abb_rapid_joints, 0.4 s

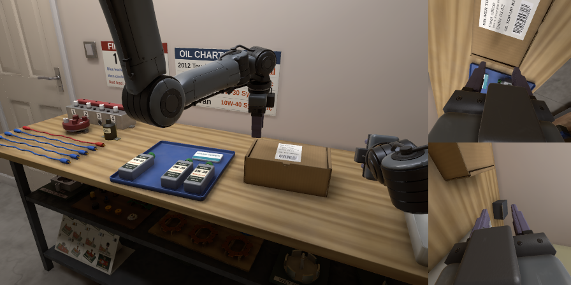R joints -13 42 -66 109 64 -14 -65, 347 -214 173, 94 -1 -35, 35 0 94, 50. L joints 5 -2 -18 97 -27 -95 -40, 449 86 170, 13 0 -99, -99 -10 -13, 60. Torso joints 757. Base. Camera -361 -62 468, 87 31 -39, 34 -94 0
T_ROB_R: MoveAbsJ [-13.1,41.7,-65.6,108.6,64.1,-14.1,-65.0], vmax, fine, tool0;
T_ROB_R: g_MoveTo 50.1;
T_ROB_L: MoveAbsJ [4.7,-1.8,-17.6,96.8,-26.8,-95.4,-39.9], vmax, fine, tool0;
T_ROB_L: g_MoveTo 59.7;
Set_torso [756.5];
Set_base [0.0,0.0,0.0];

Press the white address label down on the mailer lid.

T_ROB_R: MoveAbsJ [-13.1,41.6,-65.6,108.6,64.1,-14.1,-65.1], vmax, fine, tool0;
T_ROB_L: MoveAbsJ [-0.3,-0.2,-10.1,104.3,-27.8,-94.8,-42.9], vmax, fine, tool0;
Set_base [0.0,0.1,0.0];
